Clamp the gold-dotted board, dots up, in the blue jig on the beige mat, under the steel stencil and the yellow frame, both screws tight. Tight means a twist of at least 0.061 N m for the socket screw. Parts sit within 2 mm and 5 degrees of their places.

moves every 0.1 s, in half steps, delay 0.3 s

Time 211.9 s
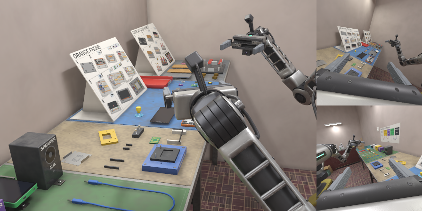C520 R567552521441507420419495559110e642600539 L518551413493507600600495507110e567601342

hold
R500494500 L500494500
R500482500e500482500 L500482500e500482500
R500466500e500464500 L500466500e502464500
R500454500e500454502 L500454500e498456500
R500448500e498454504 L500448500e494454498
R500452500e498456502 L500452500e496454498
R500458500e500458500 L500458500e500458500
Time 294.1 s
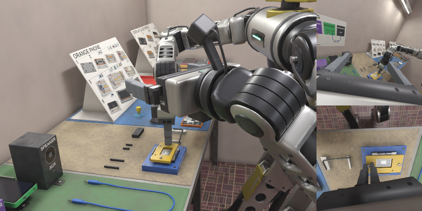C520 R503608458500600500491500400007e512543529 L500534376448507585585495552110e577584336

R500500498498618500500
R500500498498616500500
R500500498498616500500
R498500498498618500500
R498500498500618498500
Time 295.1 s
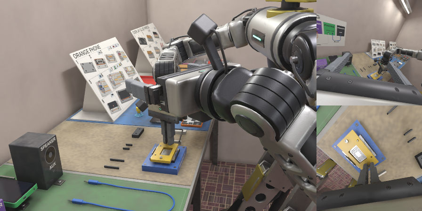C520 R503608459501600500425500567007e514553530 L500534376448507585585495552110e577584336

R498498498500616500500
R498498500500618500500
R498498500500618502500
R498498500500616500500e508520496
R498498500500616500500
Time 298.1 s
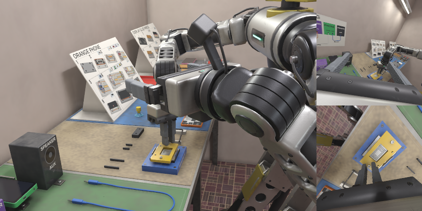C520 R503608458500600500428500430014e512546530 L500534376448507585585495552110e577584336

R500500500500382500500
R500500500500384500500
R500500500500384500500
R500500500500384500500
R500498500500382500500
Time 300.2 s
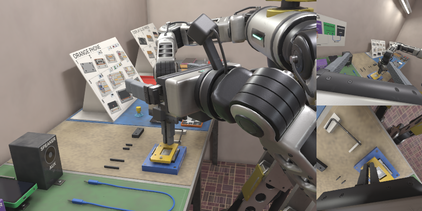C520 R503608458500600500563500423006e511539529 L500534376448507585585495552110e577583336

R500500500500616498500
R500500498500616498500e502512500
R500500498500618500500
R500500498500618500500
R500500498498616500500
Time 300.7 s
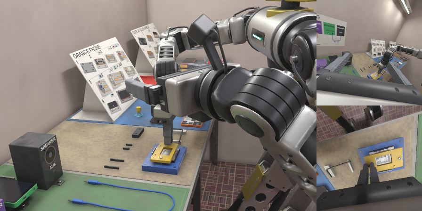C520 R503608459500600500469500405006e512544530 L500534376448507585585495552110e577583336

R500500498498616500500
R498500498500618500500
R498500498500618500500
R498500498500616500500
R498500498500616500500
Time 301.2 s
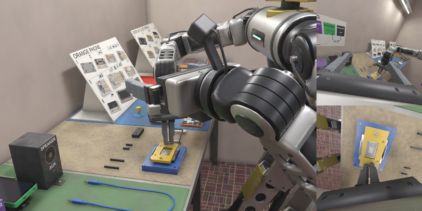C520 R503608459500600500400500496006e513549530 L500534376448507585585495552110e577584336

R498500498500618500500
R498500498500618502500
R498500498500616502500
R498500498500616500500e506518498
R498500500500616500500
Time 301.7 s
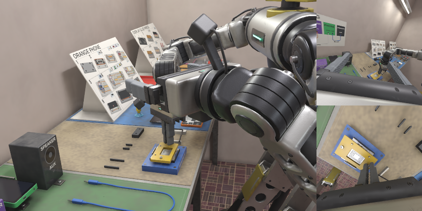C520 R503608459501600500452500588006e515555529 L500534376448507585585495552110e577584336

R498500500500618500500
R498500500500618500500
R498500500500616500500
R498500500500608500510
R498500500500568500508
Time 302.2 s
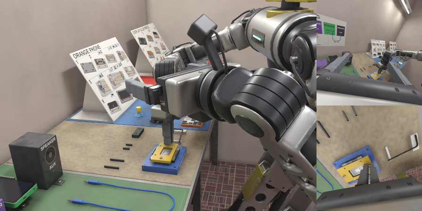C520 R503608458500600500557500582006e517561529 L500534376448507585585495552110e577584336

R500500500500516500500
R502500500500458500500
R502500500500412500500
R500500500500392502500
R500500500500390502500
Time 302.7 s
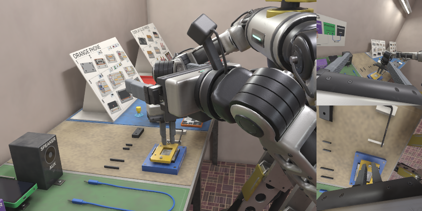C520 R503608458500600499597500523014e520566528 L500534376448507585585495552110e577584336

R500500500500390500500
R500500500500390500500
R500500500500390500500
R500500500500390500500
R500500500500390502500
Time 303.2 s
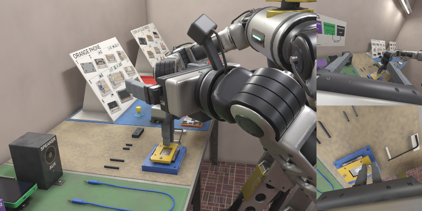C520 R503608458500600500547501588014e517560529 L500534376448507585585495552110e577584336

R500500500500390502500
R500498500500392500500
R500500500500392500500
R500500500500390500500
R500500500500390500500
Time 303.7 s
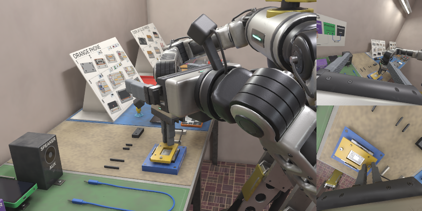C520 R503608458499600500439500579014e515554530 L500534376448507585585495552110e577584336

R500500500500390500500
R500500500500390500500
R500500500500390500500e494478500
R500498500500390500500
R500500500500390500500
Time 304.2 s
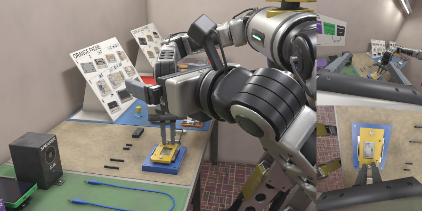C520 R503608458500600500400500498014e513549530 L500534376448507585585495552110e577584336

R500500500500390500500
R500500500500390500500
R500500498500390500500
R500500500500390500500
R500498500500398500500
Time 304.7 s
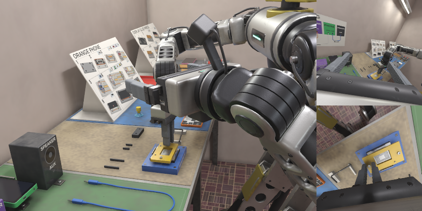C520 R503608458500600500461500408014e512544529 L500534376448507585585495552110e577584336

R500500500500436500500
hold
hold
hold
R500500500500500500486
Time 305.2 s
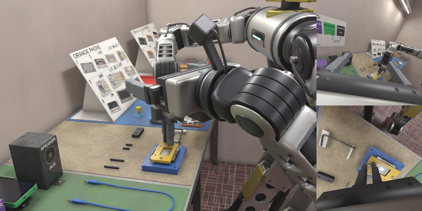C520 R503608458500600500547500412014e511540529 L500534376448507585585495552110e577584336

hold
hold
hold
R500500500500524500500
R500500500500570500500
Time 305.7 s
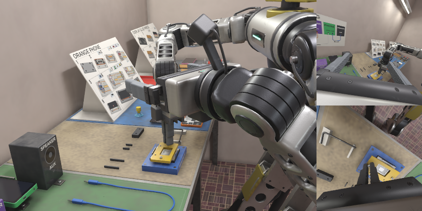C520 R503608458500600500549500413007e511540529 L500534376448507585585495552110e577584336

R500500500500600500500
R500500500500608500500e502508502
R500500500498610500500
R500500500498610500500
R500500498500610500500
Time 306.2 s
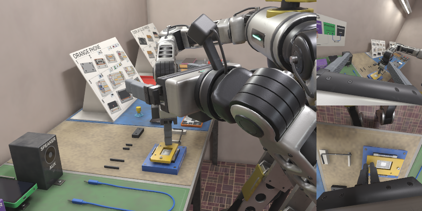C520 R503608458500600500496500400007e511542529 L500534376448507585585495552110e577584336

R500500498500610500500
R500500498498610500500
R500500498498610500500
R500500498498610500500
R500500498500610500500
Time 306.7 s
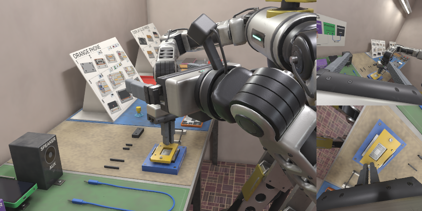C520 R503608459500600501417500444007e512546530 L500534377448507585585495552110e577584335

R498500498500610500500
R498500498498610500500
R498500498498610500500
R498500498500610500500
R498500498500610500500e504514498
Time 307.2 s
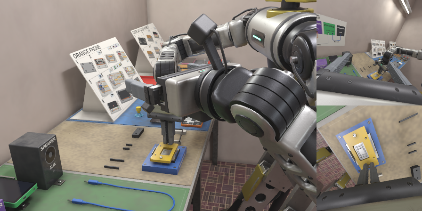C520 R503608459500600500410500544007e514551530 L500534376448507585585495552110e577584335

R498498498500612500500
R498498500500612500500
R500500500500610500500
R500500500500598500500
R500500498500578500500
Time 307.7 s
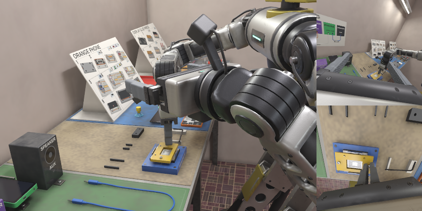C520 R503608458500600500503500600007e515556529 L500534376448507585585495552110e577584335

R500500498500556500500
R500500498498536500500
R500500498498522500500
R500500498500512500500
R500500498500506500500
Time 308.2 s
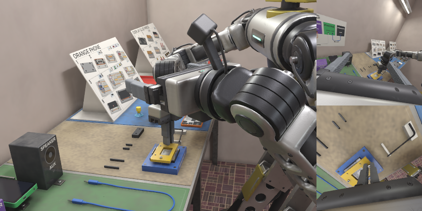C520 R503608459500600500567500574007e517562529 L500534377448507585585495552110e576584335

hold
hold
R500500498500500500510
hold
hold
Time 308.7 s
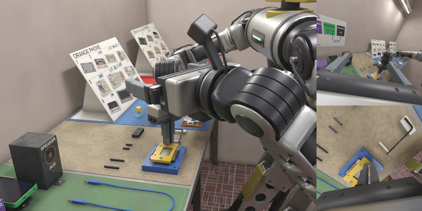C520 R503608459500600500575500566007e518562528 L500534377448507585585495552110e576584335

hold
R500494502500484500500
R500486502500456500500
R498480498500428500500
R498478494500406500500
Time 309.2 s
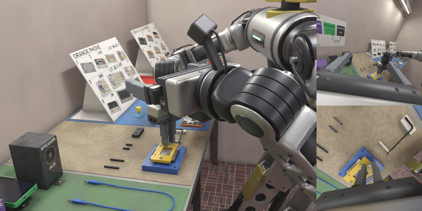C520 R503608458500600500575500566017e518562528 L500534376448507585585495552110e577584335

R498482488500396500500
R496486484500392500500
R494490480500392500500
R494492478500392500500
R492494476500390500500
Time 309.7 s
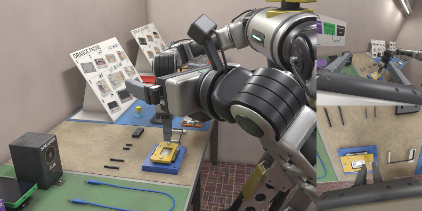C520 R503603457500600500515500599017e515556528 L500534376448507585585495552110e576584335

R492496478500390500500
R492498478498392500500
R492500476498392500500
R494500476500390502500
R494500476500390502500
